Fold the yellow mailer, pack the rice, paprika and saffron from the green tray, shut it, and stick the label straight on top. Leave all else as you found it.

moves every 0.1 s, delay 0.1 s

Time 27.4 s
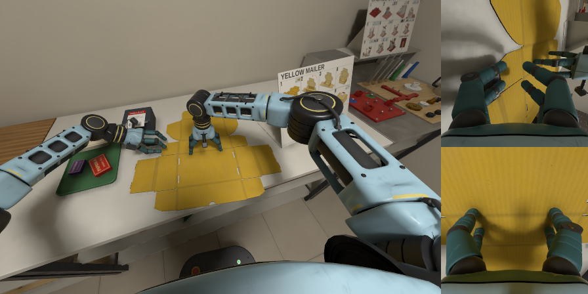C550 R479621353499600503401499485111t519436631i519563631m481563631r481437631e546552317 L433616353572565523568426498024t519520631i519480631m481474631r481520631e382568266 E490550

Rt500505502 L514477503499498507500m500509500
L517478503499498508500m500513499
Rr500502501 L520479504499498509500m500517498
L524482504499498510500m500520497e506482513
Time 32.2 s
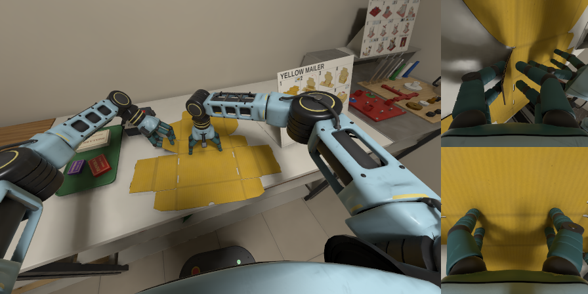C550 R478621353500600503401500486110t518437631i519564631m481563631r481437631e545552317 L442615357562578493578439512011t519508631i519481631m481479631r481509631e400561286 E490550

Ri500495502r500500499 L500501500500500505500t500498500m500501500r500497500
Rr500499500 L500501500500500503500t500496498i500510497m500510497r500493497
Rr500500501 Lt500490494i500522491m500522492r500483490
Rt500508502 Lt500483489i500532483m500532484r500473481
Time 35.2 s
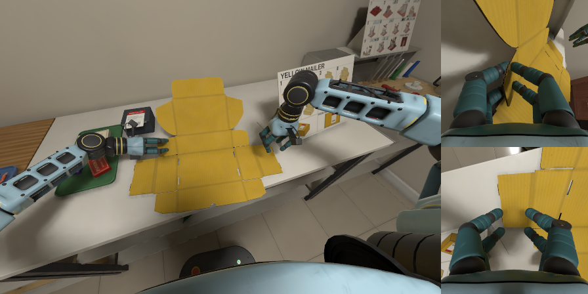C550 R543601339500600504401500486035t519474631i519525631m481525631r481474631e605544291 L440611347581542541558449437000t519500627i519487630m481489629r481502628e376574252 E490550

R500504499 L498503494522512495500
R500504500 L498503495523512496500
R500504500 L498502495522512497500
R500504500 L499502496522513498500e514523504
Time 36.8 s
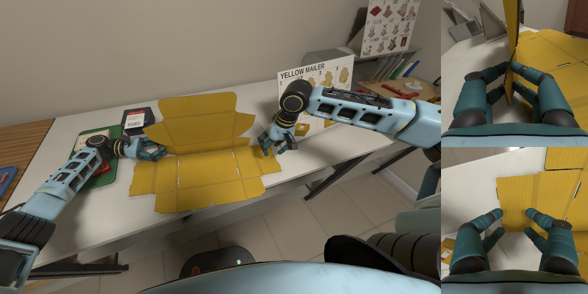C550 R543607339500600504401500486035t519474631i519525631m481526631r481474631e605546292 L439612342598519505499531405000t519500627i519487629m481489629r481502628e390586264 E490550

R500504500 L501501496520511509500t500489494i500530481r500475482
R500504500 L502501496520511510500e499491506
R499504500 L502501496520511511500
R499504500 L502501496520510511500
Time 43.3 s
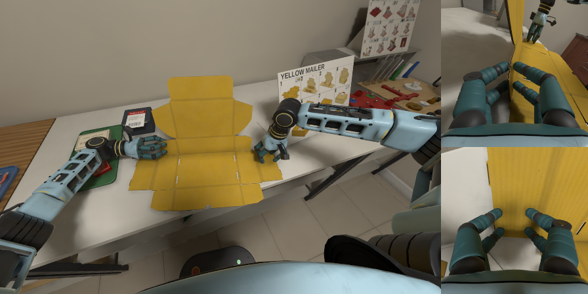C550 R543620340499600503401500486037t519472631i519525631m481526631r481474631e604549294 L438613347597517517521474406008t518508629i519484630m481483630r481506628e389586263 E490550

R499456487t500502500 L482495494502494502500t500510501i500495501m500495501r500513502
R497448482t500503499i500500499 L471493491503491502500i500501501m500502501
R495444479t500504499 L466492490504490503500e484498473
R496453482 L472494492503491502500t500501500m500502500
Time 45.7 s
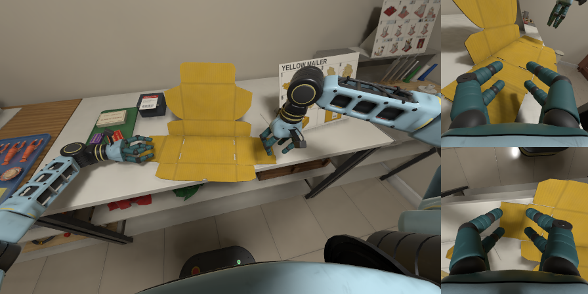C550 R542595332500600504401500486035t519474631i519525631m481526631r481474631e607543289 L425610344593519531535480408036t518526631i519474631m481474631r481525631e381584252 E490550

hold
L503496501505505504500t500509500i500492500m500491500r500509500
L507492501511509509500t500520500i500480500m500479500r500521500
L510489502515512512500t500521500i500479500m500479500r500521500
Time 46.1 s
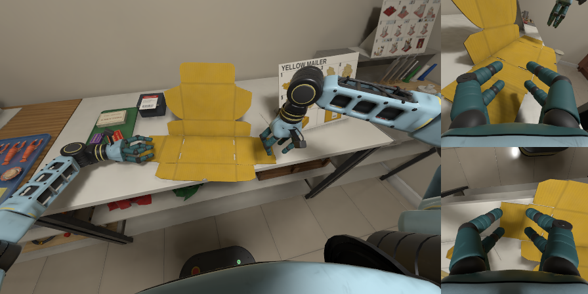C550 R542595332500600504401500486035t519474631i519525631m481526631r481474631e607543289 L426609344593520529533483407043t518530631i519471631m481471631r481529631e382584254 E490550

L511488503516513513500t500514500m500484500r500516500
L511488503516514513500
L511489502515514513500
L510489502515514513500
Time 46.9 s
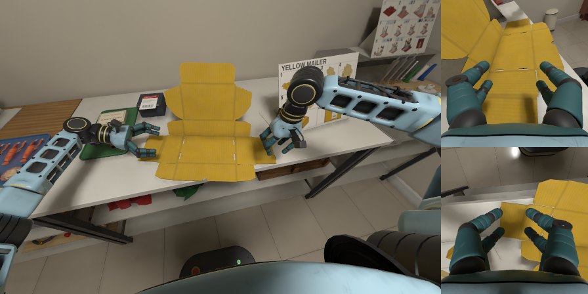C550 R541595332500600504401500486035t519474631i519525631m481526631r481474631e606543289 L432603346591540512502523403079t518548631i519452631m481452631r481548631e384579263 E490550

L511488502516513513500
L511488502516513513500
L511488502516513513500
L511488502516514513500
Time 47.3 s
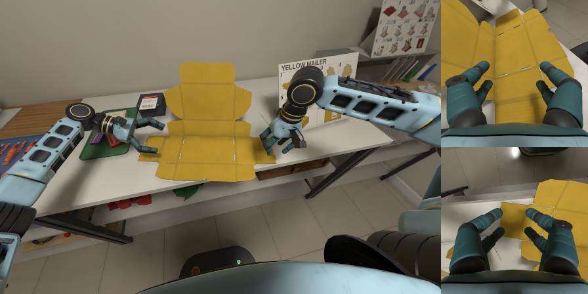C550 R541595332500600504401500486035t519474631i519525631m481526631r481474631e606543289 L436599347585553506480541411079t518548631i519452631m481452631r481548631e386575268 E490550

L511488502516514513500e504486512
L511488502516514513500
L511488502516514513500
L511488501515514513500
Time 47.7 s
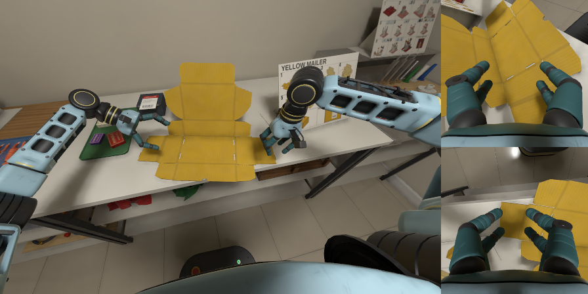C550 R541596332500600504401500486035t519474631i519525631m481526631r481474631e606543289 L440596348576565503459552425079t518548631i519452631m481452631r481548631e387571271 E490550

L512489502515513513500
L515495502512514515500
L519500503510515516500
L523505503507515517500
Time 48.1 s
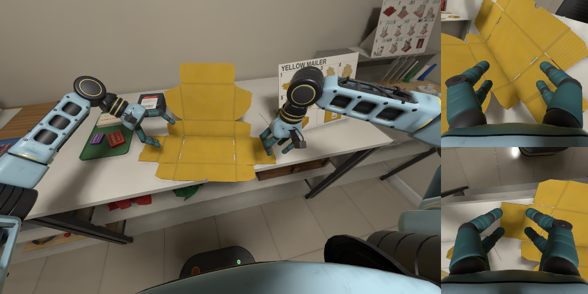C550 R541596332500600504401500486035t519474631i519525631m481526631r481474631e606543289 L444593349565576503439555443079t518548631i519452631m481452631r481548631e390567276 E490550

L524507503506515518500
L525507503506515519500
L525507503506515519500
L525507503506515519500
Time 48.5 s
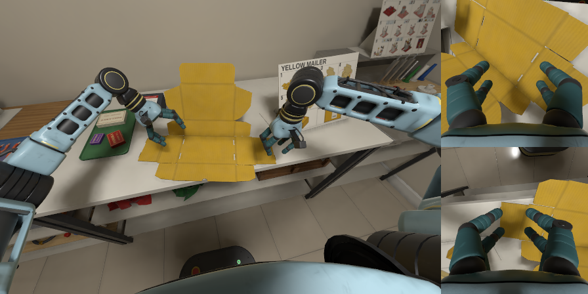C550 R541596332500600504401500486035t519474631i519525631m481526631r481474631e606543289 L452596350548588499419543460079t518548631i519452631m481452631r481548631e398564283 E490550

L525508502506516518500
L525508502506516518500
L525508502506516518500
L524508503506515519500
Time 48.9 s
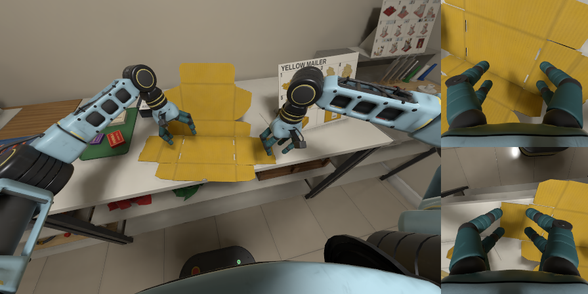C550 R541596332500600504401500486035t519474631i519525631m481526631r481474631e606543289 L459599351530595498407529476079t518548631i519452631m481452631r481548631e405561287 E490550

L524509503506515518500
L523512502506514517500
R496499497 L522518501505513515500
R480500487502499500500 L517535500504508510500e522505506
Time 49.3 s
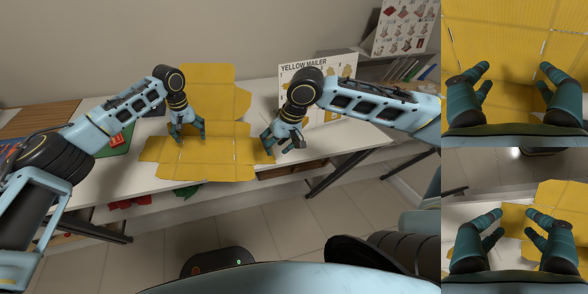C550 R541596332500600504401500486035t519474631i519525631m481526631r481474631e606543289 L467603353509600500401509495079t518548631i519452631m481452631r481548631e415558292 E490550

R462502477503499501500 L511549499
R448503469504498501500 L504545499501501502500
R443503466504498501500 L500532498
R442503465503498500500e462489533 L500519499
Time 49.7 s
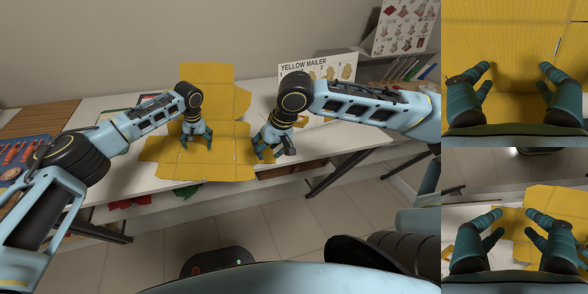C550 R529596325499600507401500485035t519474631i519525631m481526631r481474631e600541296 L471617353500600503400500503079t518548631i519452631m481452631r481548631e422562293 E490550

R442504465502498499500e454488535 L500514498
R445506467503499499500e449489533 L500509499
R447510471505499499500e447493530 L498508497
R451514476508499500500e446495525 L493508489500495500500
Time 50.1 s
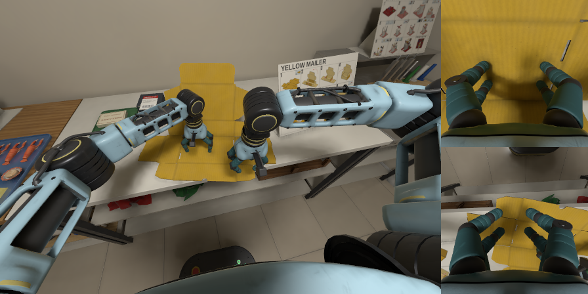C550 R512598316501599511401503483035t519474631i519525631m481526631r481474631e588538306 L472620354500600503400500502079t518548631i519453631m481452631r481548631e422563294 E490550

R453517480511500501500 L488508478501490500500i500499500
R454517481514500503500 L483508470501487500500
R454517480517500504500 L481508466500486500500
R455518480518499506500 L480508468500488500500t501501501
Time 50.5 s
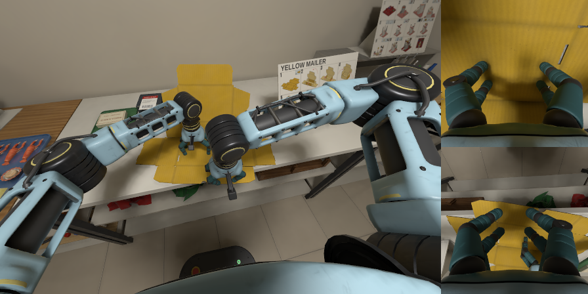C550 R496603308501598522402505483035t519474631i519525631m481526631r481474631e568537313 L469620349499600504400500494081t518547631i519450630m481452631r481548631e416564292 E490550

R458517482518498508500 L482507472500490499500i500503501
R470512487513498507500 L487507480t502502501
L493506488t501494500i500509501m500506500r500495500
L497500494t501488500i500514501m500512500r500489500
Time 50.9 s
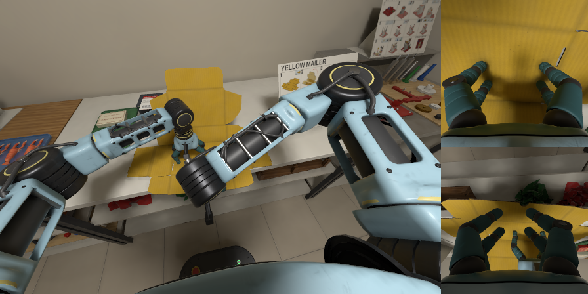C550 R483608303494591541402502483035t519474631i519525631m481526631r481474631e550538316 L464620340499600504402499483082t518547631i519449630m481452631r481548631e407566288 E490550

L498493498m500512500r500489500
L498488504t500487500i500514501m500512500r500489500
L497484511t500488500i500512500m500512500r500488500
L497485516t500495500i500512500m500511500r500488500
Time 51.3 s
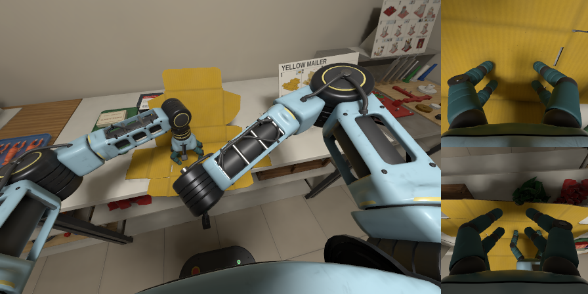C550 R481609302493590543402500482035t519474631i519525631m481526631r481474631e549538315 L463618340499600503402500482056t519534631i519462631m481465631r481536631e406565287 E490550

L496486520t500495500i500511500m500505500r500495500
L495487522t500496500i500505500m500504500r500495500
L495488521500501500500t500499500
R500500499 L497492515t500491498i500513496m500516496r500484496
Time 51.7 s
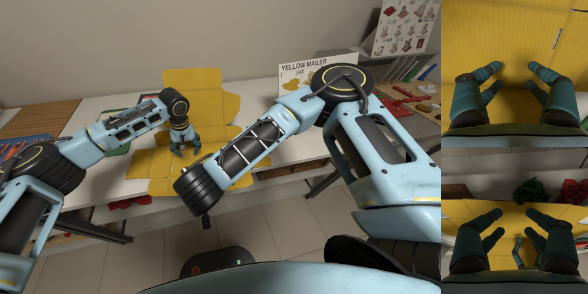C550 R481609302493590543402500482035t519474631i519525631m481526631r481474631e549538315 L462614346500600503402500482040t519528631i519472631m481472631r481529631e409563289 E490550

L499495507t500499500i500502500m500502500r500498500
Lm500499500r500501500
hold
hold
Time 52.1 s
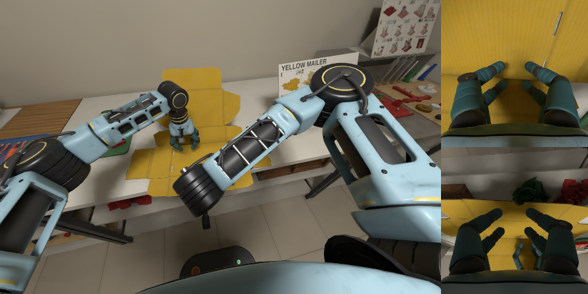C550 R481609302492590543402500482035t519474631i519525631m481526631r481474631e549538315 L461612350500600503402500482034t519525631i519475631m481477631r481523631e411561290 E490550

Li500499500
hold
hold
R501500500
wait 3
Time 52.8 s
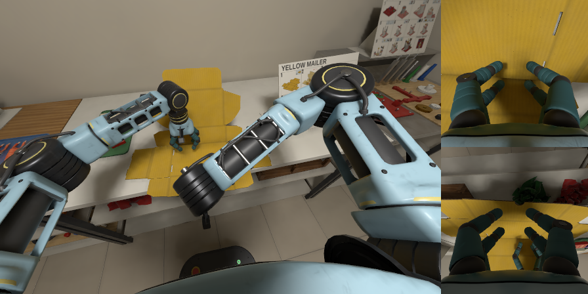C550 R481609303492590543402500482035t519474631i519525631m481526631r481474631e549538315 L461612350500600503402500482036t519526631i519474631m481475631r481525631e411561290 E490550

R497511498506502500500 L501513498500504500500
R494521496511505501500 L502525498500507500500
R491529495514506502500 L501527498500507500500
R491529495514505503500e462515495 L501521499
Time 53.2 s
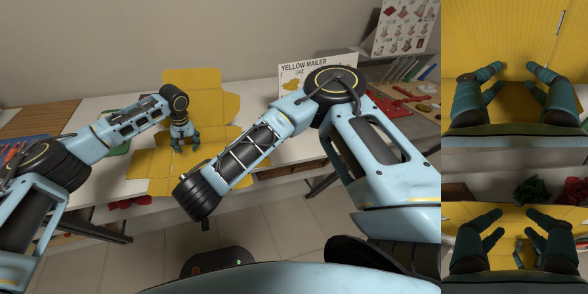C550 R480612303493588548401501484035t519474631i519525631m481526631r481474631e544540315 L461616350500600503401500486036t519526631i519474631m481475631r481525631e411563290 E490550

R494526498513503503500e468512494 L501515498501502500500
R497522501510501502500 L501512499
R499515508
R499508512503500501500 L500512499
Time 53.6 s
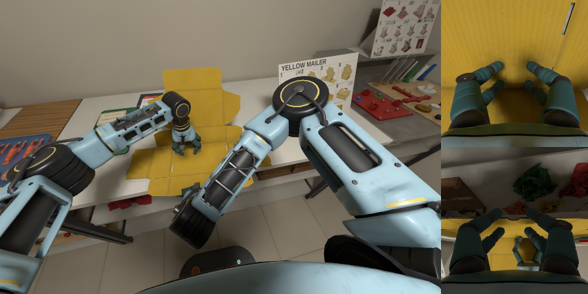C550 R478621303494579561401500489035t519474631i519525631m481526631r481474631e533544314 L461620350500600503401500490036t519526631i519474631m481475631r481525631e412565290 E490550

R499503511 L500512499
R500500508499500500500
R499494506492500499500
R499488507484500498500 Lt500499502i500499502r500501500
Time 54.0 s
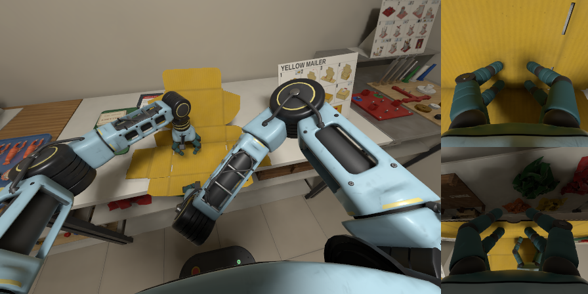C550 R478623306493578563401500489035t519474631i519525631m481526631r481474631e533545315 L461620351500600503401500490036t519526630i519474630m481475631r481525631e412565291 E490550

R499483509479500498500i500501500
R499481512476500498500
R498481515476500498500
R498480518477500498500
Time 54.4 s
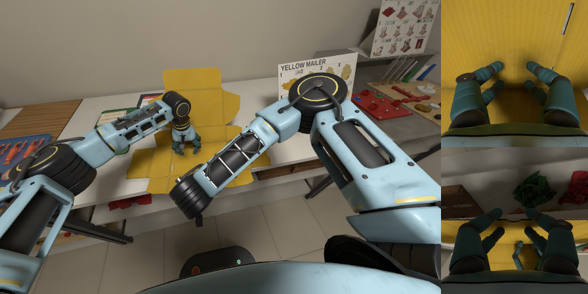C550 R478619308496589545401500489036t519474631i519526631m481526631r481474631e543542317 L461620351499600503401500490036t519526631i519474631m481474631r481526631e412565291 E490550

R497477524482500498500
R498475529487500499500
R504478535t499500500i500501501
R513484539e523494499
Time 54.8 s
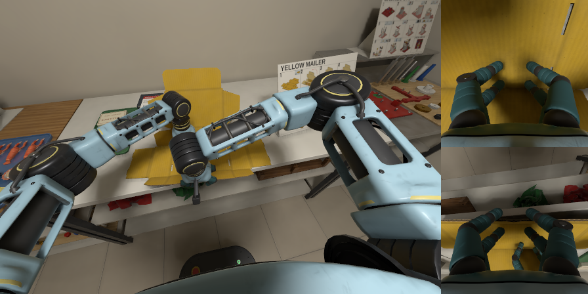C550 R477611313498597523401500489035t519474631i519526631m481526631r481474631e551541317 L461620351499600503401500490035t518526631i519474631m481474631r481526631e412565292 E490550

R522489539500501500500e527494498
R529493537502500500500e531494496
R532497535504500500500 Le496503498
R532500535506500500500i500498500 Li500499502
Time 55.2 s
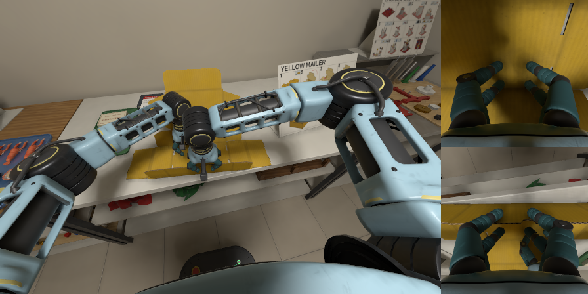C550 R484607327497598522401500489037t518475631i519528632m481526631r481474631e562539316 L461620351499600502401500490035t519526631i519474631m481474631r481526631e412565291 E490550

R530504536507500500500t500498500
R526510536508500500500i500497499
R517520534509500501500 Li500498501
R509527530509501501500i500496499
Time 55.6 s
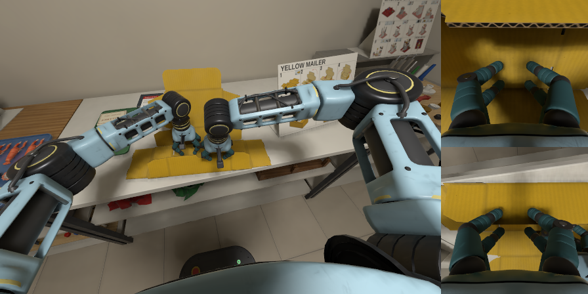C550 R492607337497596528401500489038t518474631i519528632m481526631r481474631e569540315 L461620351500600502401500490035t519526631i519475631m481474631r481526631e412564291 E490550

R504523521507501500500 Lt500499500
R503517514503501499500t500500501i500495500 Li500498501
R503507508495501498500i500494501 Lt501501500
R503497501489501498500
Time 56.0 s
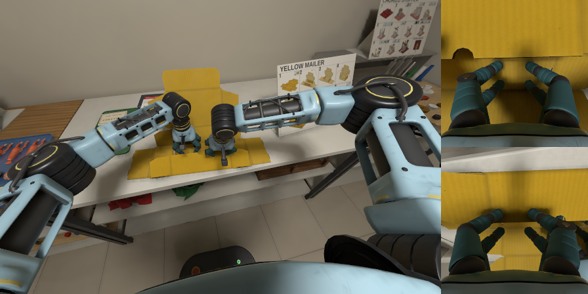C550 R494611344495594534401499488038t518475630i519529630m481526631r481474631e571542316 L461620352500600504401500490034t518525631i519474631m481474631r481526631e412565293 E490550

R504485485489501498500t501498502i500492501 Lt501502501
R506473468i500491501 L499511501
R512466456494501498500i500493500e514481492 L498504498
R517466455491502498500t500500499e519482490 L496497494
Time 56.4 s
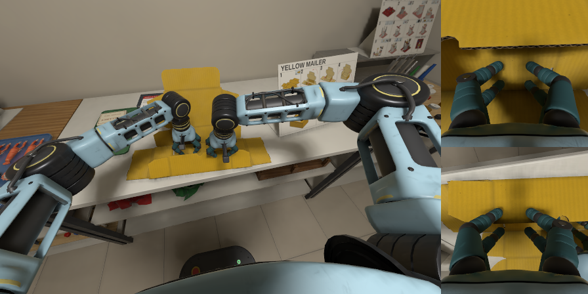C550 R496606338496597524401499489034t519474632i519524631m481526631r481474631e572540314 L461620350500600502400500490034t519525631i519475631m481474631r481526631e411564291 E490550

R520475465489506499500i500499500e520488490 L491495485
R520484476489511501500 L488495477t501502501
R519492486491516503500i500504500 L488499476t500501500
R517498493492519504500i500505500 L492505482t500500499i500501499
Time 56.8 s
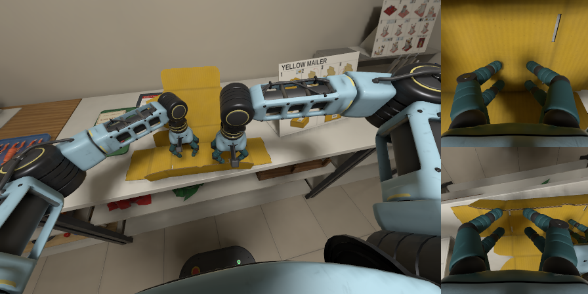C550 R502597324498599515400498495031t519474631i519521631m481526631r481474631e579536309 L459619345500600503401500490038t519526632i519472632m481474631r481526631e406564287 E490550

R516501498493521505500 L495511489i500502499
R516503500494521505500 L497513495
R516503500494521504500 L498513496
R515503500494521504500 Li500503500
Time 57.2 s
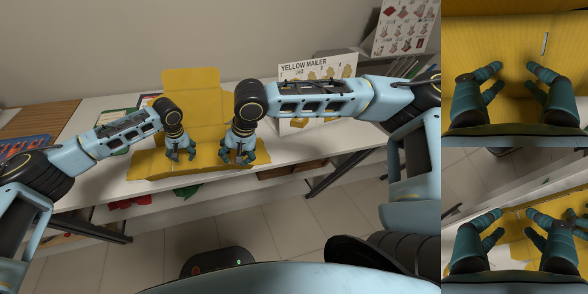C550 R508597323494600507403492522036t519474631i519526631m481526631r481474631e587539306 L457620342500600504401501489038t519526630i519472631m481474631r481526631e402565286 E490550

R514503500494521504500
R514502500494521505500 Lt500500501i500504500
R515502500494522505500 Lt500500502
R515502501494522505500e518503486 Li500505501
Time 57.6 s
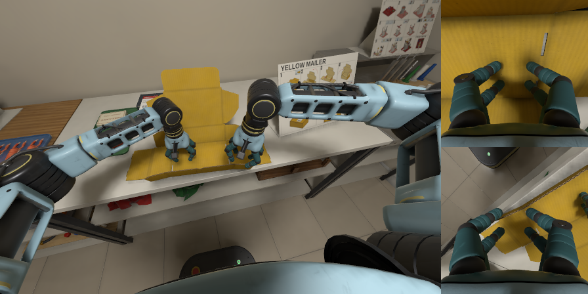C550 R513598324490599502410490543036t519474631i519526631m481526631r481474631e592540303 L456620342500600503401501489038t519526630i519472630m481474631r481526631e402565286 E490550

R515502501494521504500
R514502501495520504500 Li500506501
R509502500497514503500
hold
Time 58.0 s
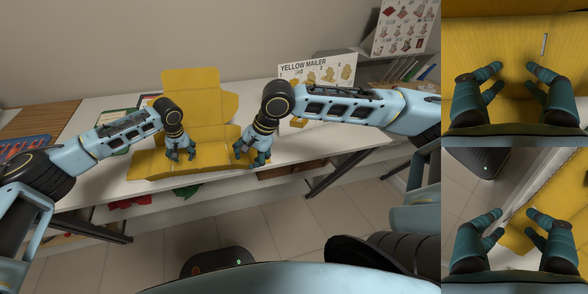C550 R518599324484599499424489565036t519474631i519526631m481526631r481474631e598542298 L456620342500600503401500490037t518526631i519472631m481474631r481526631e402565286 E490550

Li500506500
hold
R499499500
Li500507500
hold
Lt501500501
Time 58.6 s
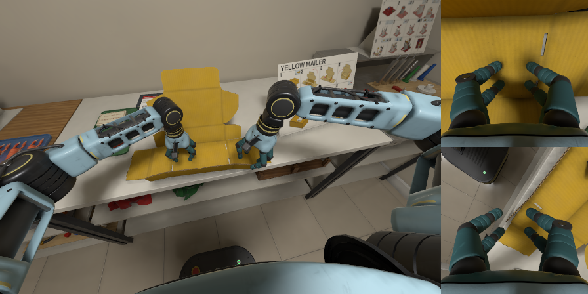C550 R519599324482598499429488569036t519474631i519526631m481526631r481474631e600542297 L456620342500600503401500490037t518526631i519473631m481474631r481526631e402565286 E490550

R497499500
Li500508500
hold
hold
hold
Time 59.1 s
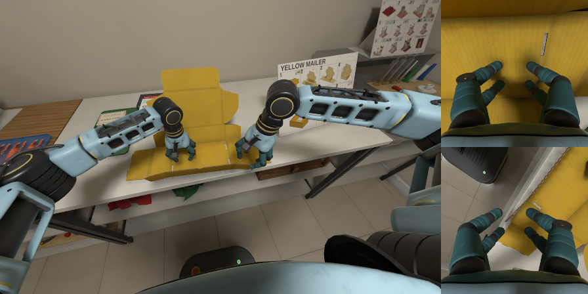C550 R519599324483598499429488569036t519474631i519526631m481526631r481474631e599542297 L457620342500600503401500490037t518526631i519473631m481474631r481526631e402565286 E490550

R498512505500499500500
R497524511500498500500 Li500508499
R496534514
R497538514500498499500 Li500509499
R496538514 Lt502499501
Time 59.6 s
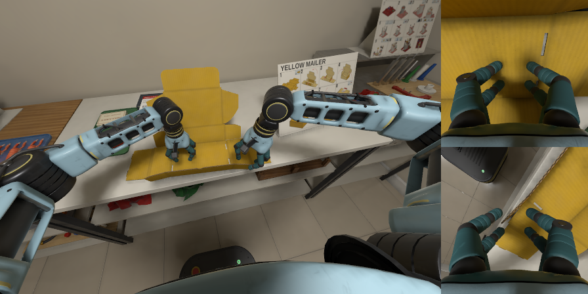C550 R518605327482598498428489568036t519474631i519526631m481526631r481474631e598544299 L457620342500600503401500490037t518526631i519473631m481474631r481526631e402565286 E490550

R495534517500498500500
R491522525501495500500e484504513
R484509534502491501500
R476499537503486501500 Li500509499
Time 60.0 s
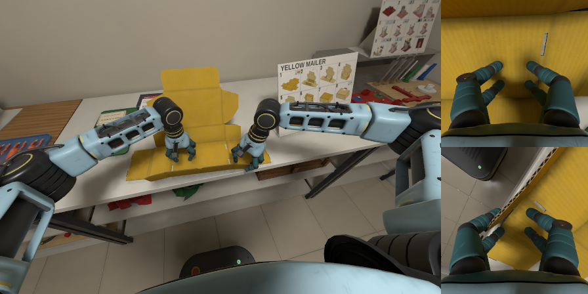C550 R517617333483598497426489566036t519474631i519526631m481526631r481474631e594548302 L456620342500600503400500490036t519526631i519473631m481474631r481526631e402565286 E490550

R469496534504483501500
R463496527505481500500t499502500
R459497519505479500500t499504500 Lt501499501
R458498509505478501500
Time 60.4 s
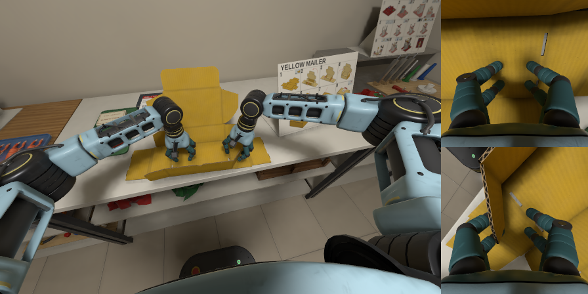C550 R508616345483598497415487551038t519471631i519526631m481526631r481474631e583548309 L456620342500600503400500490036t519526631i519474631m481474631r481526631e402565286 E490550

R458500499505478501500t500504500 Lt500499500
R460503489505478501500e470501510
R462505480504478501500e476501507
R468507471504480501500e481500505 Li500509499
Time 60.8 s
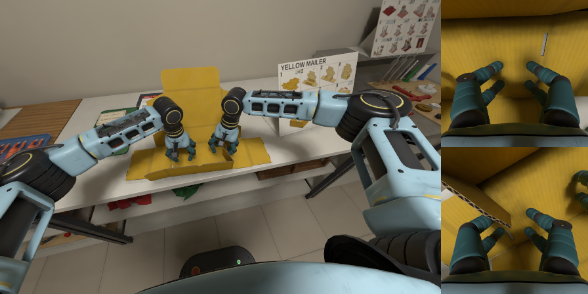C550 R494616346483599498405484526035t518475631i519526631m481526631r481474631e571549314 L457620342500600503401500490036t519526631i519474631m481474631r481526631e402565286 E490550

R474508467503484501500
R483506474502490501500
R493501488
R505484507500497502500t501500499
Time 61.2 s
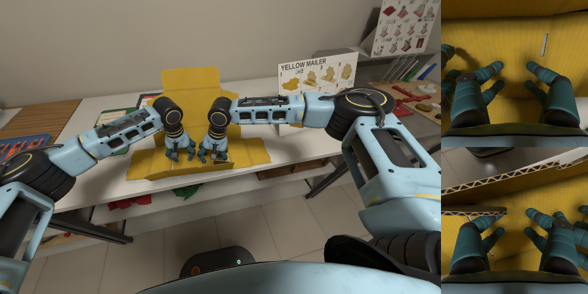C550 R485618336483598498402483506034t518475631i519526631m481526631r481474631e566549316 L457620342500600503401500490036t519526631i519474631m481474631r481526631e402565286 E490550

R515466522500496503500
R524453527501492505500t501499500
R530450525502487506500
R533457520503483507500t500499500 Lt501499501
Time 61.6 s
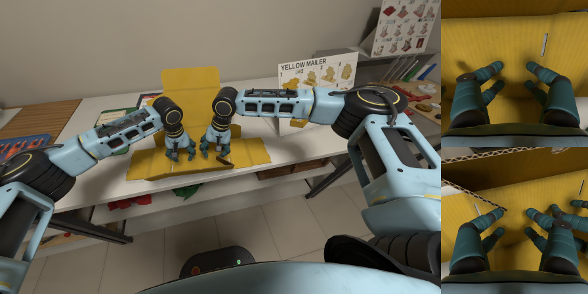C550 R489609341480598498402480500034t519475631i519526631m481526631r481474631e571546314 L457620342500600503401500490036t519526631i519474631m481474631r481526631e402565286 E490550

R534469516504481506500e531495487
R534483513505479506500t499499500e530498486
R533493510506478505500
R533499509506478505500
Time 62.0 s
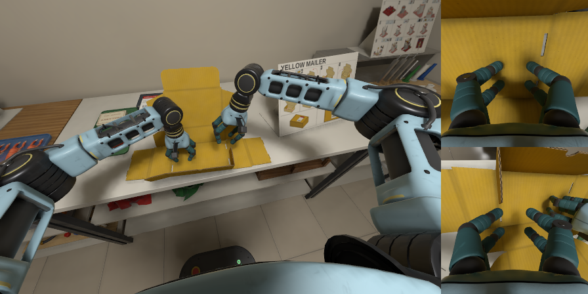C550 R501597347472596497406472479035t519474631i519526631m481526631r481474631e581545310 L457620342500600503401500490036t519526631i519474631m481474631r481526631e402565286 E490550

R533501509506478505500
R531504511507478505500 Lt501499501i500508499
R527508512507478505500
R524513514508478505500
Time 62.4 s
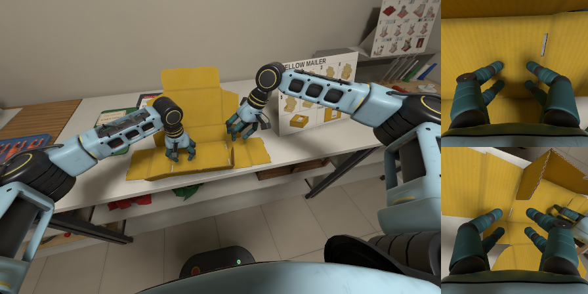C550 R513597351466594496419469450036t518474631i519526631m481526631r481474631e591548304 L457620342500600503401500490035t519526631i519474631m481474631r481526631e402565286 E490550

R522516516508478505500
R521517518508478506500
R520518519509478506500
R516520521509478505500e498510501 Lt501500502i500507500
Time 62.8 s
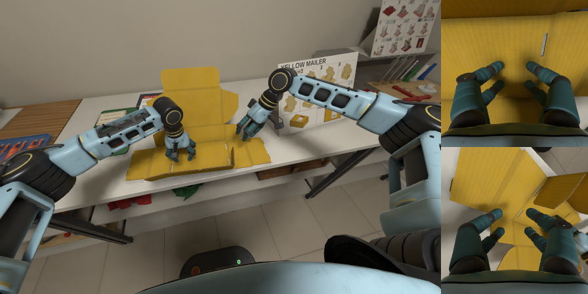C550 R520602356461592495435469431036t518474631i519526631m481526631r481474631e593551303 L456620342500600503400500490035t519526631i519475631m481474631r481526631e402565286 E490550

R511521524510479505500e492509506
R506523528510479505500e486510509
R502524531510479505500
R497523531511479504500 Li500505500
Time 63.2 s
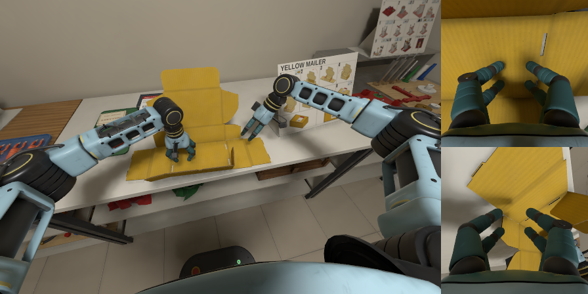C550 R525609364456590494457474414036t518474631i519526631m481526631r481474631e591555304 L456620342499600503400499490033t519525632i519476631m481474631r481526631e402565286 E490550

R491520527511480504500
R478514515508486502500 Li500504499
R467507502504494501500 Lt500501500
R470501487499505498500 Li500503499
